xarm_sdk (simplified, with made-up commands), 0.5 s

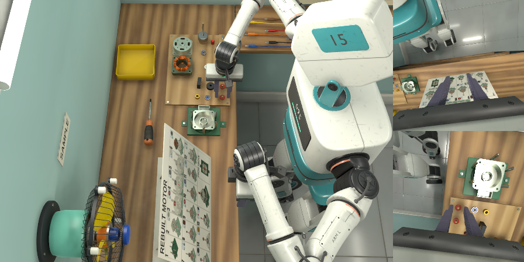R 298 -314 35, 0 0 -100, 99 -17 0, 33. L 339 177 283, 0 0 -100, 16 99 0, 51. Base. Camera 526 628 1578, -6 -46 -89, -99 14 -1
right.set_servo_cartesian([297.9, -313.5, 35.5, 179.9, 0.1, 80.2])
right.set_gripper_position(218)
left.set_servo_cartesian([338.8, 176.6, 283.2, -179.9, 0.0, 170.5])
left.set_gripper_position(338)
base.move(0.0, 0.0, 0.0)

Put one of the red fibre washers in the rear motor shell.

right.set_servo_cartesian([297.3, -313.4, 18.5, 179.8, 0.1, 80.1])
left.set_servo_cartesian([338.9, 176.6, 283.1, -179.9, 0.0, 170.5])
base.move(-0.1, 0.0, 0.0)
